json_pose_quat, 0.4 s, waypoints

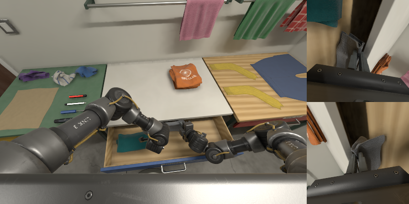R 462 -181 830, 77 19 -61, -61 -7 -79, 7. L 448 -24 831, 74 -8 -66, 67 8 74, 8. Base. Head 0 54. Camera 123 0 1554, 58 0 -81, 0 -100 0
{"right": {"position": [0.462, -0.181, 0.830], "rotation": [0.358, -0.684, 0.580, -0.261], "gripper": 0.007}, "left": {"position": [0.448, -0.024, 0.831], "rotation": [0.325, 0.631, 0.659, 0.250], "gripper": 0.008}, "base": [0.000, 0.000, 0.000], "head": [0.000, 0.950]}

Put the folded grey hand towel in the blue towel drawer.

{"right": {"position": [0.467, -0.183, 0.829], "rotation": [0.370, -0.678, 0.574, -0.271], "gripper": 0.005}, "left": {"position": [0.451, -0.023, 0.830], "rotation": [0.334, 0.629, 0.653, 0.257], "gripper": 0.006}}
